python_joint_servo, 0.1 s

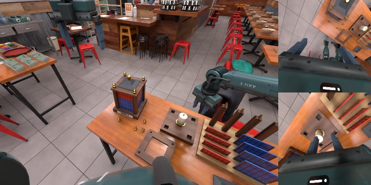R joints 89 36 -106 75 -87 74 -88, 549 -227 186, 0 0 -100, -79 -61 0, 42. L joints 138 40 -121 82 124 -98 35, 476 263 510, 0 0 -100, 0 -100 0, 110. Torso joints 472. Base. Camera 112 14 647, 74 13 -66, 17 -99 0
right.servo_j([1.549, 0.623, -1.843, 1.317, -1.519, 1.291, -1.538])
right.gripper.move(0.042)
left.servo_j([2.404, 0.705, -2.105, 1.434, 2.160, -1.718, 0.603])
left.gripper.move(0.110)
torso.move(0.472)
base.move(0.000, 0.000, 0.000)

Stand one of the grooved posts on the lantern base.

right.servo_j([1.594, 0.739, -1.831, 1.358, -1.505, 1.335, -1.469])
right.gripper.move(0.040)
